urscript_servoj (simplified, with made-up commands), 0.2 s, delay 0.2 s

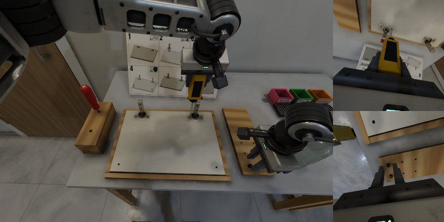R joints 59 77 -83 137 -112 79 -27, 273 -267 893, 0 0 -100, 100 -1 0, 25. L joints 104 -3 -101 80 -93 78 -97, 471 -93 1039, 33 -1 -94, 1 100 0, 42. Torso joints 451. Base. Head 0 50. Camera 115 0 1320, 65 0 -76, 0 -100 0
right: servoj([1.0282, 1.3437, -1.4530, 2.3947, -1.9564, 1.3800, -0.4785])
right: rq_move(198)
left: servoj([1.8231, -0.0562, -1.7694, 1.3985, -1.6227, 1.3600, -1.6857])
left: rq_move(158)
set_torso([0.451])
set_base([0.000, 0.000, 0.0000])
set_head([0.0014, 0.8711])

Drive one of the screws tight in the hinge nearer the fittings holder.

right: servoj([1.0304, 1.3420, -1.4517, 2.3901, -1.9515, 1.3814, -0.4821])
left: servoj([1.8087, -0.0613, -1.7883, 1.3982, -1.6458, 1.3402, -1.6753])
left: rq_move(181)
set_base([0.000, 0.000, 0.0006])
